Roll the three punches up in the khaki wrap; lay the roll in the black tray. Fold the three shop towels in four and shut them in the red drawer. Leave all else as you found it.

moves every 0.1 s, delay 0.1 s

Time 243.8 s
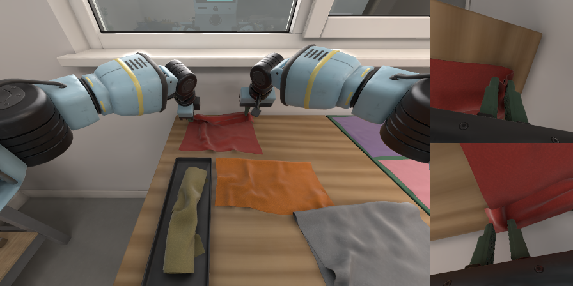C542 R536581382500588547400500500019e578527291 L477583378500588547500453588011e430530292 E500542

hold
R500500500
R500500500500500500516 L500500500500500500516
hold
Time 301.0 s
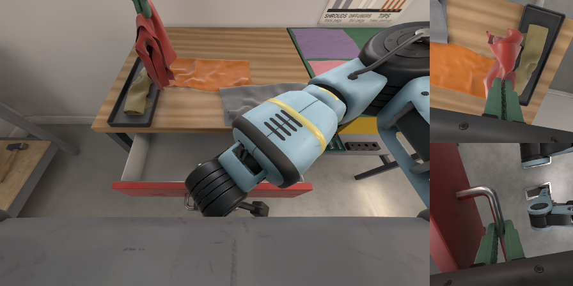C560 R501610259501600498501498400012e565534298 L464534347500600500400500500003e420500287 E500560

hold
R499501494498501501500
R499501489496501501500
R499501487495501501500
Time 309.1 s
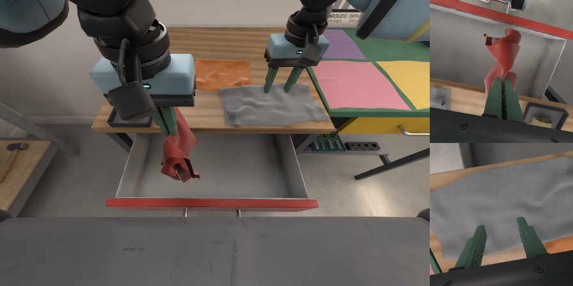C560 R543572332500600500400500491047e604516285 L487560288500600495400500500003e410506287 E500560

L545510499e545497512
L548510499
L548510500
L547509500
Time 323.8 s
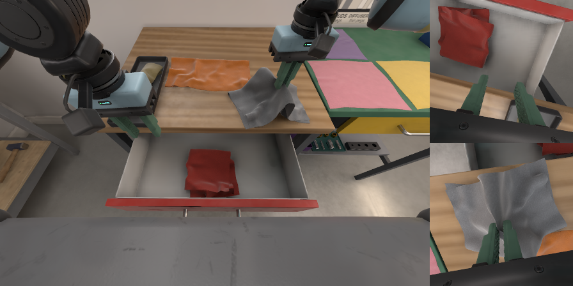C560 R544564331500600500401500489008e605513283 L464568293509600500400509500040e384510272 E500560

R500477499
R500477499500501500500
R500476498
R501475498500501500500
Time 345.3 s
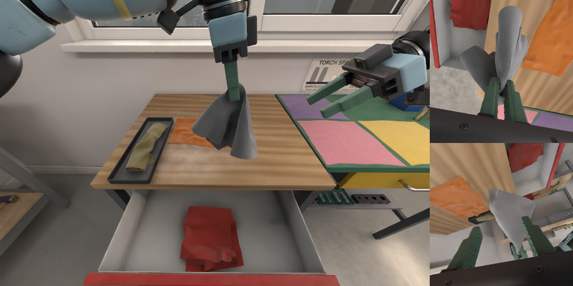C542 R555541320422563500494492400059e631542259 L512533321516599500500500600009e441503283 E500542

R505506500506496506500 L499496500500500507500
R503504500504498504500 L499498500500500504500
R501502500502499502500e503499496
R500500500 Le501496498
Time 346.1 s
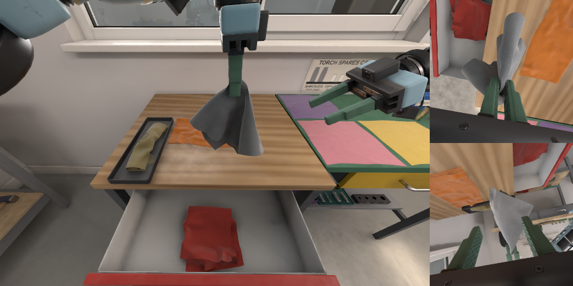C542 R557543320417556500500500400059e633543257 L511532321507600500500500600009e445501282 E500542

hold
hold
hold
hold
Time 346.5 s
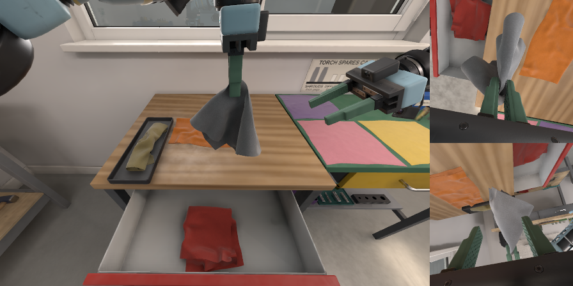C542 R557543320417556500500500400059e633543257 L511532321507600500500500600009e445501282 E500542

hold
hold
hold
hold
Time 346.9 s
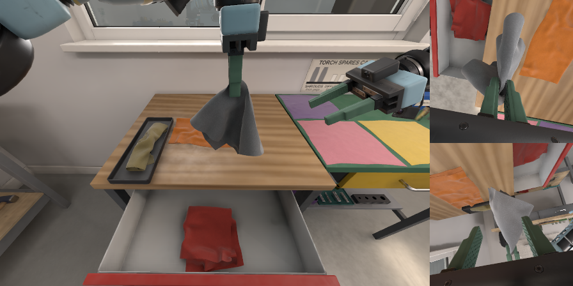C542 R557543320417556500500500400059e633543257 L511532321507600500500500600009e445501282 E500542

hold
hold
hold
hold
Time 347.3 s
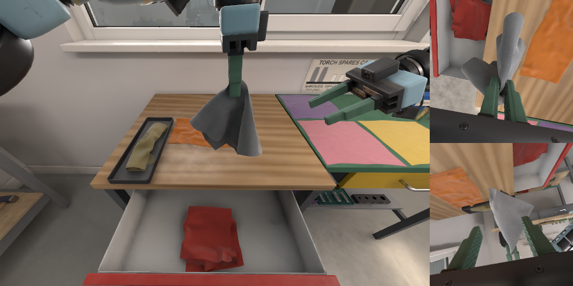C542 R557543320417556500500500400059e633543257 L511532321507600500500500600009e445501282 E500542

R499500499 L500500500500496501500
R498501499500500501500 L500500500500492501500
R497501498500500502500 L501500500499489500500
R496501498500500502500 L500500500499487500500
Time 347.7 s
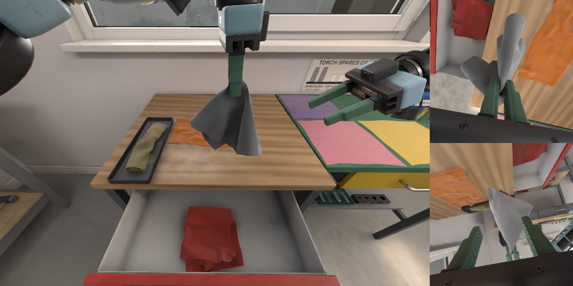C542 R556543319416554500500500400059e633544256 L512532321507600500487501599009e445501281 E500542

R496501498500500502500 L500500500499485501500
R496501497500500502500 L500500500499484501500
R496501497500500502500 L500500500499483501500
R496501497500500502497 L500500500499483501500
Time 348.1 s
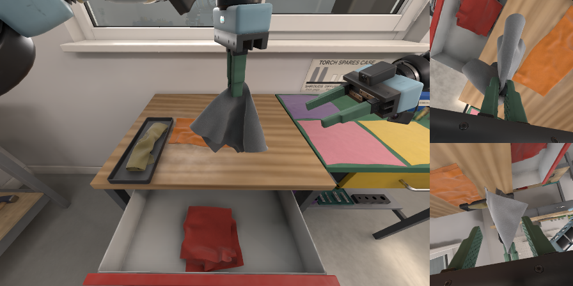C542 R554544318415552500500500400059e634545256 L512532321505600500466502594009e446500281 E500542

R496501497500500502500 L500500500500483500500e500495498
R496501497500500502500 L500499500500483500500
R495501497500500502500 L500499500499483501500
R496502498500500502500 L500500500499484501500
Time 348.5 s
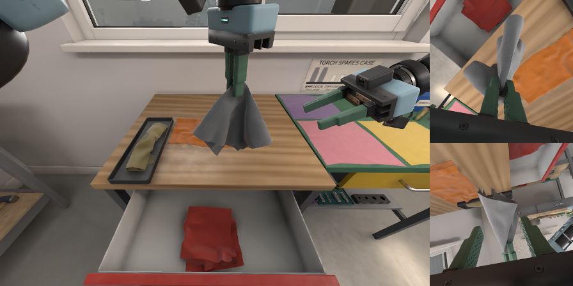C542 R552544317413550500500500400056e634546255 L512532321504600500443502582007e447499280 E500542

R497501498500500502500 L500500500500486500500
R497501498500500502500 L500500500500488500500
R497500498 L500500500499490501500
R498501499500500501500 L500500500499493501500
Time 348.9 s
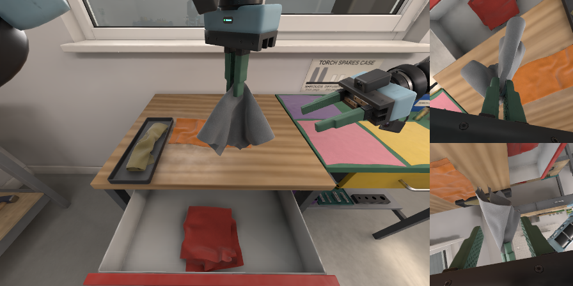C542 R551545316412548500499500400056e635547254 L512532321503600500428503569007e448499280 E500542

L500500500500496500500
R499500500
hold
R500500500
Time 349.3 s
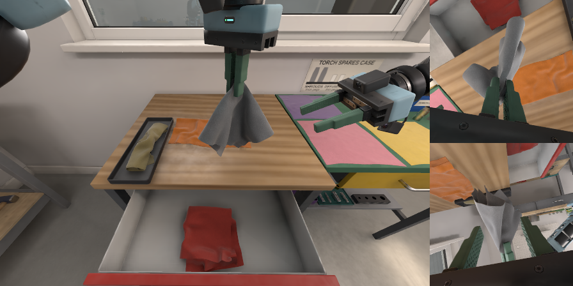C542 R550545316412547501499500400056e635547254 L512532321504600500426503567007e447498280 E500542

hold
hold
hold
hold
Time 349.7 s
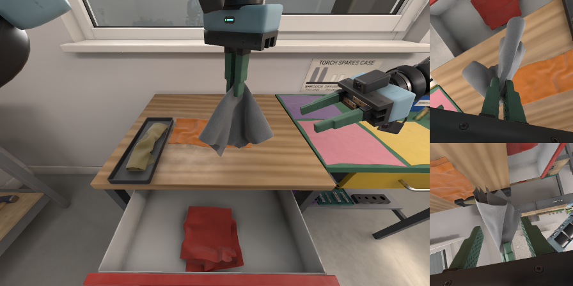C542 R550545316412547500499500400056e635547254 L512532321504600500426503567007e447498280 E500542

hold
hold
hold
hold
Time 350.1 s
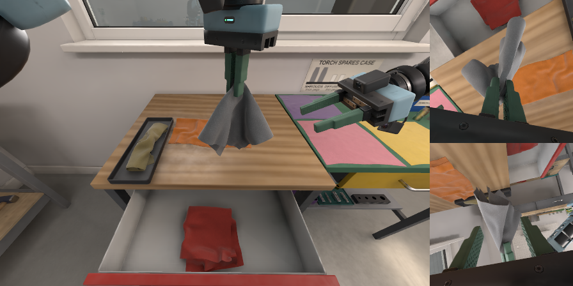C542 R550545316412547500499500400056e635547254 L512532321504600500426503567007e447498280 E500542

hold
hold
hold
hold
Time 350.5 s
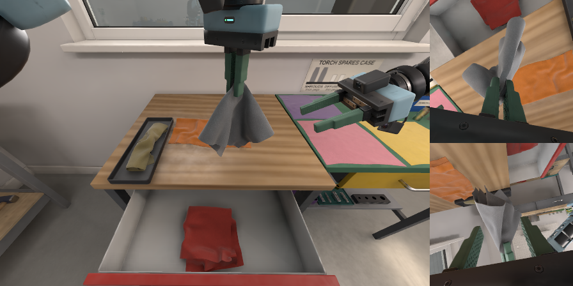C542 R550545316412547500499500400056e635547254 L512532321504600500426503567007e447498280 E500542

hold
L500500500500496500500e500497498
L500500500500493500500e501496498
L500500500500491500500
L500500500500489500500
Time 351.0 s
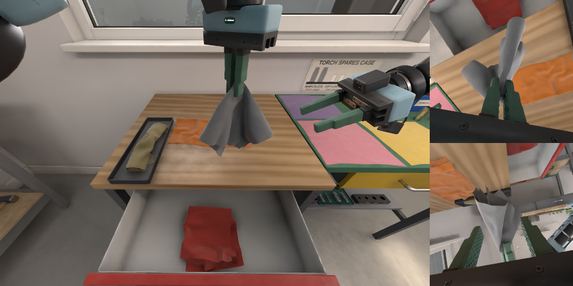C542 R550545316412547500499500400056e635547254 L512532321503600500422503562007e447497279 E500542

L500500500499488500500
L500499500499487500500
L500500500500487500500
L500500500500486500500
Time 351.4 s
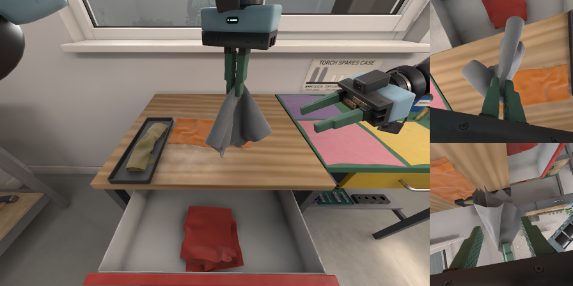C542 R550545316412547500499500400056e635547254 L512532321503600500411503546007e448497279 E500542

L500500500500485500500
L500500500499484500500e501495496
L500500500499484500500
L500499500500483500500
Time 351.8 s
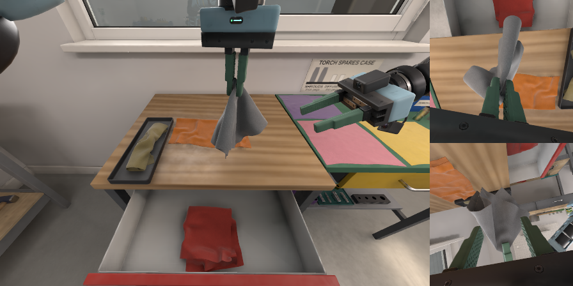C542 R550545316412547500499500400056e635547254 L512532321503600500403503524007e448496278 E500542

L500499500500482500500
L500500500499482499500
L500500500499482499500
L500500500500482500500
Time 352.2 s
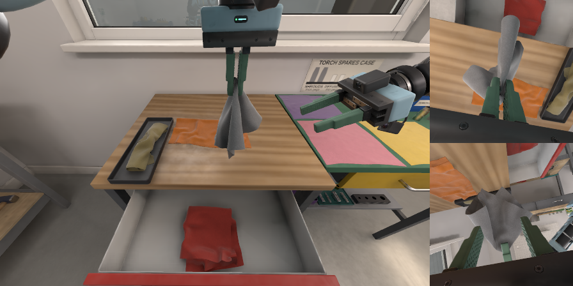C542 R550545316412547500499500400056e635547254 L512532321504600500400504497007e448495278 E500542

L500500500500481500500e499501501
L500500500499481500500
L499500500499481500500
L500500500499481500500
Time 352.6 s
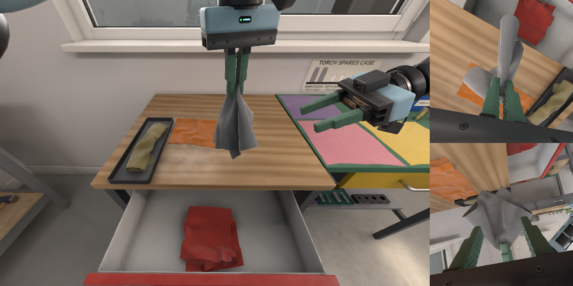C542 R550545316412547500499500400056e635547254 L511532321504600500406503465006e448495278 E500542

L500500500500481500500
L500500500500481500500
L500500500499481500500e500502501
L500500500499481500500
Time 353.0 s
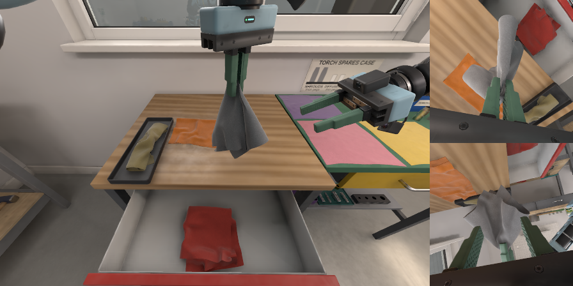C542 R550545316412547500499500400056e635547254 L512532321504600500418503443004e448495278 E500542

L500500500500482500500
L500499500500483500500
L500500500499483500500
L500500500499483500490
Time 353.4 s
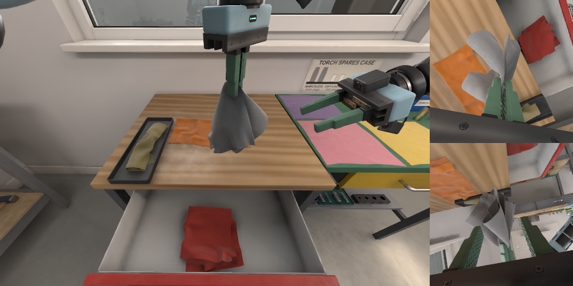C542 R550545316412547500499500400056e635547254 L512532321504600500437502423004e448495277 E500542

L500500500500483500500
L500500500500484500500
L500500500499485500500e500505503
L500500500499485500500
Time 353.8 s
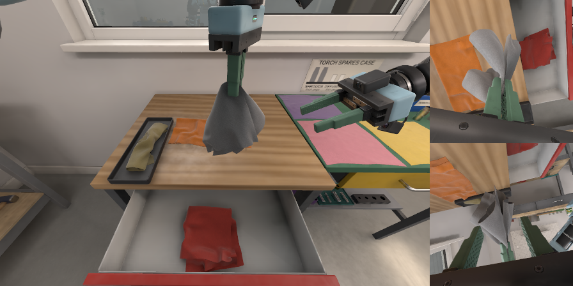C542 R550545316412547500499500400056e635547254 L512532321503600500458502409003e448495278 E500542

L500500500500486500500
L500499500500487500500
L500500500500488500500
L500500500500489500500
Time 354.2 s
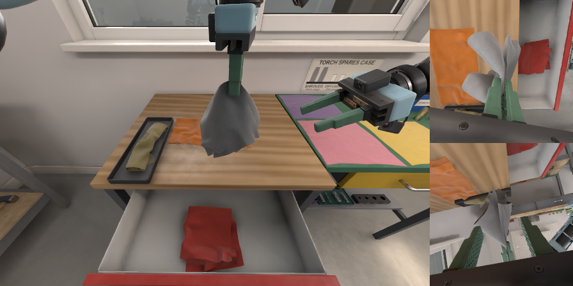C542 R550544316412547500499500400056e635547254 L512531321504600500478501403003e448495277 E500542

L500500500500490500500
L500500500499491500500
L500500500499493500500
L500500500500495500500
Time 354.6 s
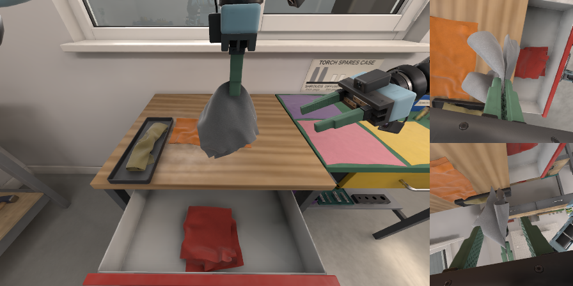C542 R550544316412547500499500400056e635547254 L512532321504600500493500400003e448494277 E500542

L500500500500497500500
hold
hold
hold
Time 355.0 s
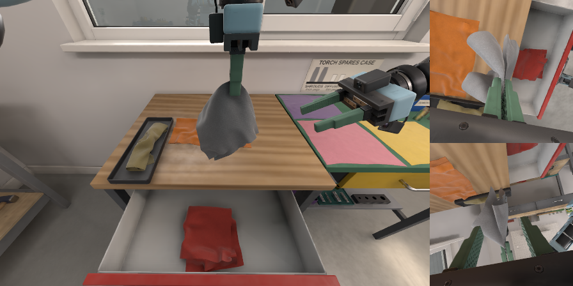C542 R550544316412547500499500400056e635547254 L512532321504600500496500400003e448494277 E500542

hold
hold
hold
hold
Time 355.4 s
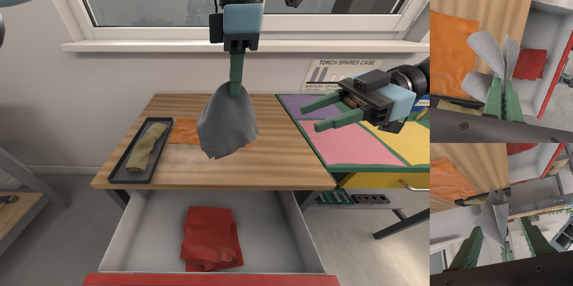C542 R550544316412547500499500400056e635547254 L512532321504600500496500400003e448494277 E500542

R493502501500500498497
R486504502500500497494
R480506503500500495500
R478506504500500494497
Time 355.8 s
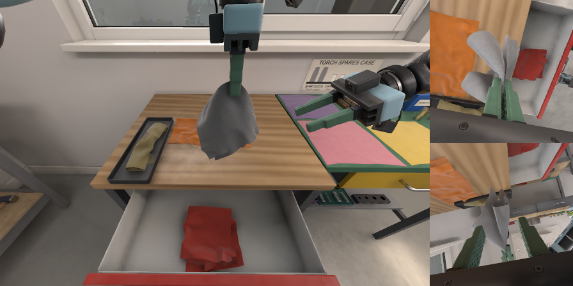C542 R545546317414551500499500400050e632547257 L512532321503600500496500400003e448494277 E500542

R476507504500500494500
R476508504500500494500
R477507503500500495500e488494515
R480508502500500495500
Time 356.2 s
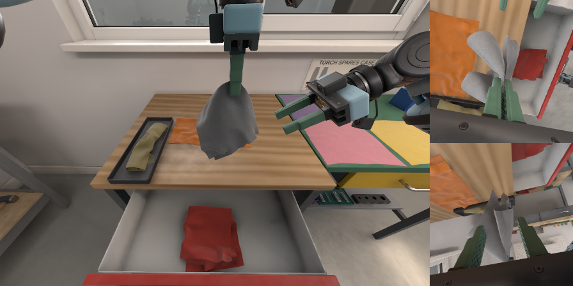C542 R535549319419558500500500400047e627545265 L512532321503600500496500400003e448494277 E500542

R483509502500500496500
R485510501500500497500
R486510500500500498500
R487511500500500498500
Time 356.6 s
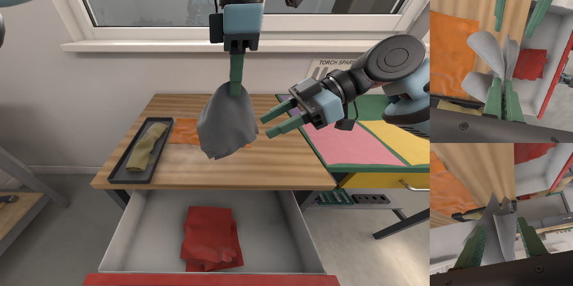C542 R528553319422562500500500400047e623545269 L512532321503600500496500400003e448494277 E500542

R487511500
R489510501500500499500
R491508501500500499500
R493506500500500499500
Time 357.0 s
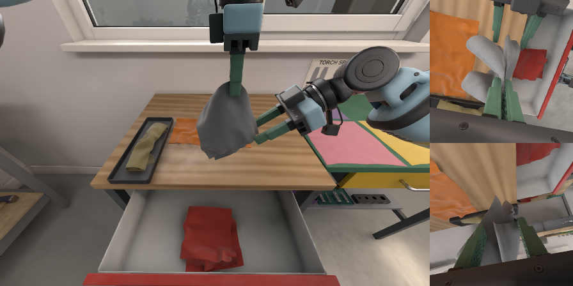C542 R523558319423564500500500400047e621546271 L512532321503600500496500400003e448494277 E500542

R497503500500500499497
hold
R500500500
hold
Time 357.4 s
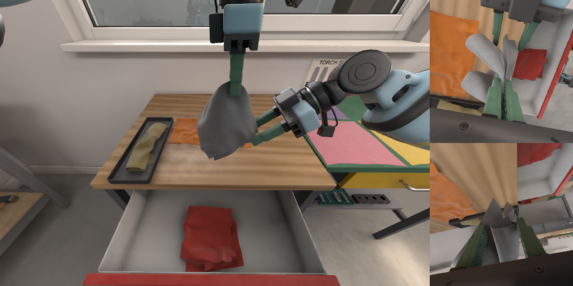C542 R522558319423564500500500400044e620546272 L512532321504600500496500400003e448494277 E500542

hold
hold
hold
hold
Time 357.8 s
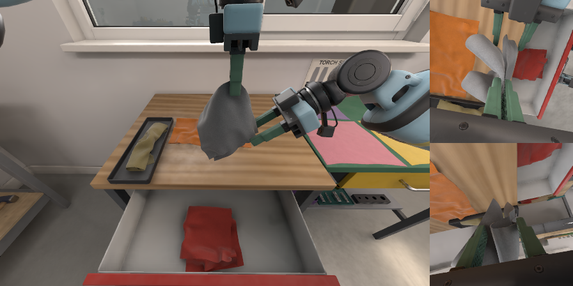C542 R522559319423564500500500400044e620546272 L512532321504600500496500400003e448494277 E500542

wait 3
R499498500
R497496500
R496495500
R497496500
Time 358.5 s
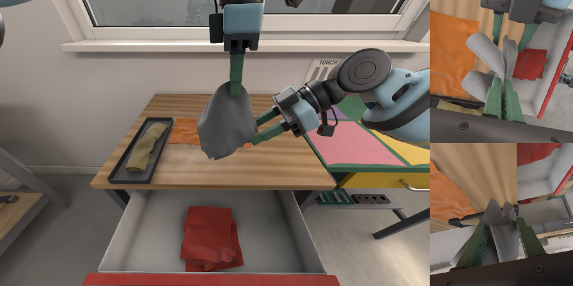C542 R521557319423564500500500400044e619546272 L512532321504600500496500400003e448494277 E500542

R498498500
hold
hold
hold
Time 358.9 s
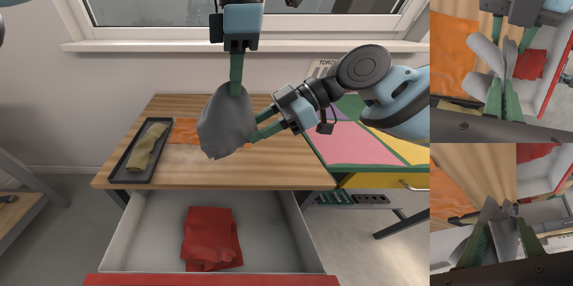C542 R521557319423564500500500400044e619546273 L512532321504600500496500400003e448494277 E500542

R500500500500500500490
R500500500500500500490
hold
R500500500500500500504
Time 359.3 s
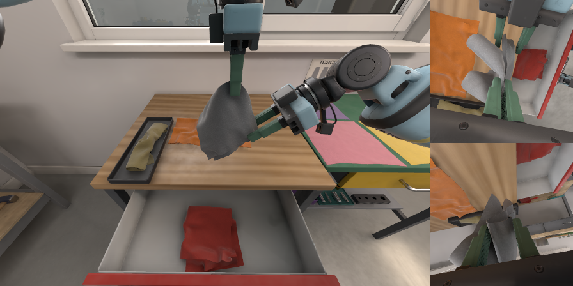C542 R521557319423564500500500400034e619546273 L512532321504600500496500400003e448494277 E500542

R500500501500500500494
R500500501500500500490
hold
hold
